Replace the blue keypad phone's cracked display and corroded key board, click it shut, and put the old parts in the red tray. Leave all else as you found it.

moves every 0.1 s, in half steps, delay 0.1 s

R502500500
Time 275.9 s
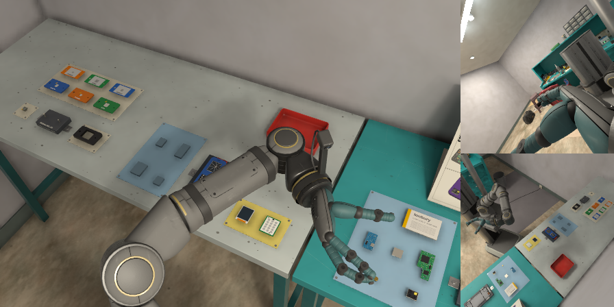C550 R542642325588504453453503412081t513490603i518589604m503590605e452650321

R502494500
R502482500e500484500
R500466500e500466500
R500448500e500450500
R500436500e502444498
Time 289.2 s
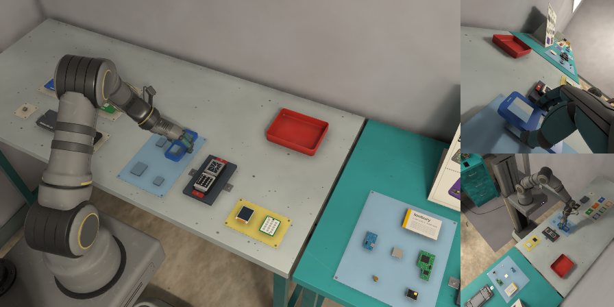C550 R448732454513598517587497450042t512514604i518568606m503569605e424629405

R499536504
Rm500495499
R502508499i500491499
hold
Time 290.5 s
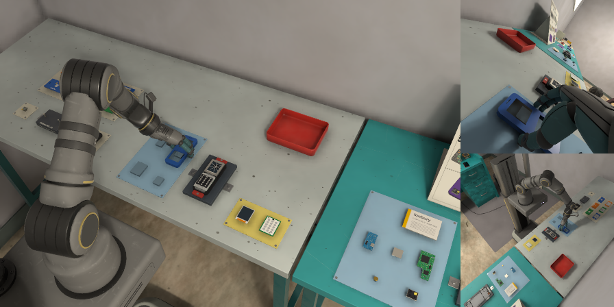C550 R447736454512598517587498450057t512506605i518574606m504575605e423632407

Rt500497500m500501500
R502488499
R502474499
R502462499
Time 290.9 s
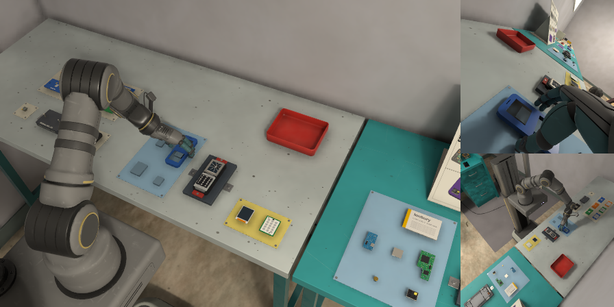C550 R447735454512598517587498450061t512503605i518576606m504576605e423631406

R502458499t501500500
R502466499
hold
hold
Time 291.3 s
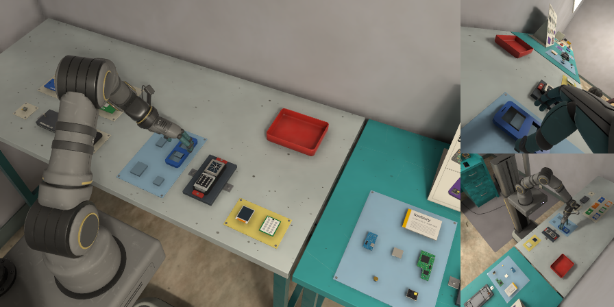C550 R447729454512598517587498450061t513503605i518576606m504576605e424627403

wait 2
Ri500501500
Rt500497500i499504500m500492499
Rt500493500i497508500m500477489
Rt500489499i496510499m501464470
Rt500490498i496509498m501472465
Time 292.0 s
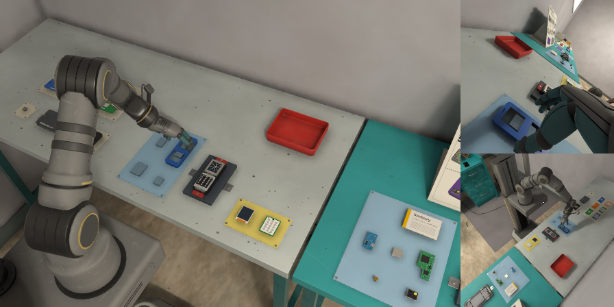C550 R447729454512598517587498450061t513498605i516583606m503559598e423627403

Rm501486471
Rt500497499m501496485
hold
Rm500499498
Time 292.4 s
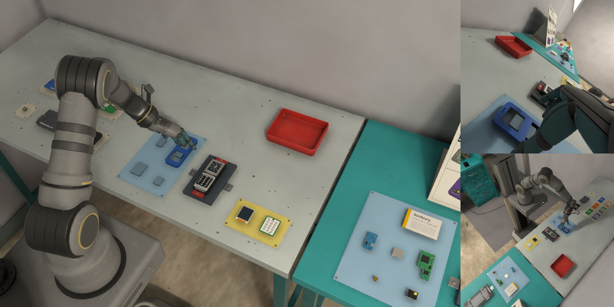C550 R447729454512598517587498450061t513490603i513589604m505537564e424627403

R505496496t500508501i500496502m500500499
R512490490498500501500t500512497i499491500
R526482481497500503500t500515491i500489497
R546474465491500505500t500512487i500488489
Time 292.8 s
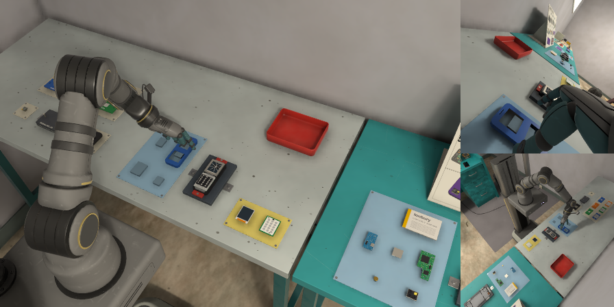C550 R449728453512598516587498450044t513502601i513579604m505537563e424626402

R565472452486500509500t500507494i500492493
R581480437480500510500t500503501i500495498m500500499
R588494433481500512500t500500498i500500497m500500499
R586510433481500512500t500500499i500501499
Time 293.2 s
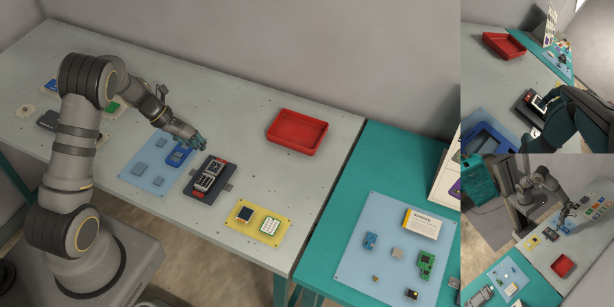C550 R461724443507600507587498451033t513509595i513571597m505537562e430622397

R574522443484500509500t500503499i500497499m500500499
R556526457488500508500t500500498i500498496m500500501
R535522472493500504500t500500499i500500501m500500501
R519512486t500503499i500498500m500500499
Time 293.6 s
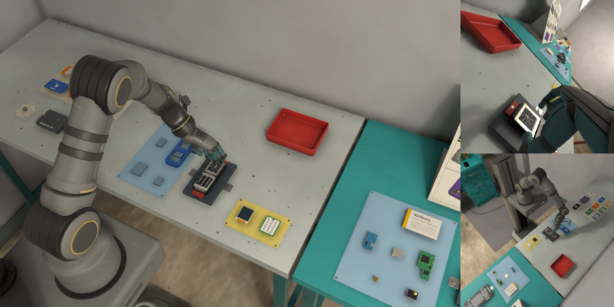C550 R471728435501600499587499451031t513509592i513569594m505537562e435623395

Rt500500499i500501500m500500501
Rt500502500i501497498m500500499
Rt500505499i501495497m500500497
Rt500507499i501493498m500500497
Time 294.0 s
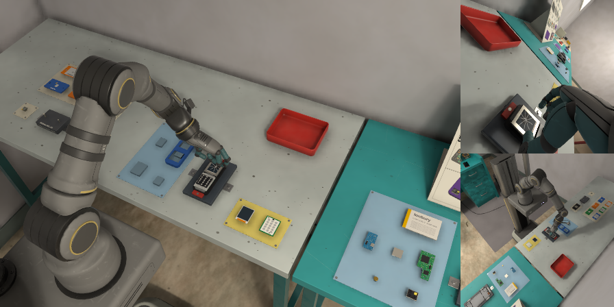C550 R472729434501600499587498451027t513512592i514567593m505537561e436623395

R500500500t500506499i500494498m500500497
R502508499t500495499i499505499m500500503
R501518497
R501526497e496514514
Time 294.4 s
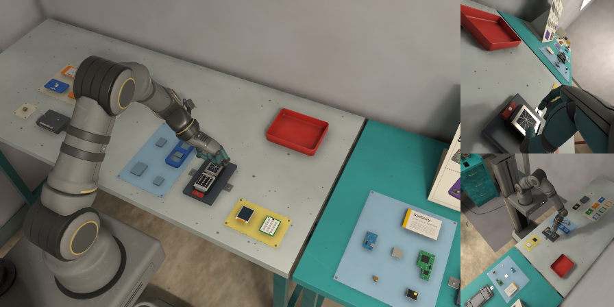C550 R472730434501600499587498451027t513512591i513567592m505537561e436624396

R499528498
R500524500
R500518500t500502500i500498500
R502514499t500505500i500495500
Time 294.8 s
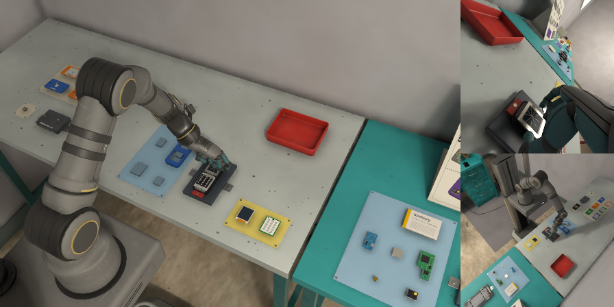C550 R472734434501600499587498451030t513510591i513569591m505537562e436626398

hold
Rt501505500i501495500
Ri500499500
R500500500t500502500i500501500
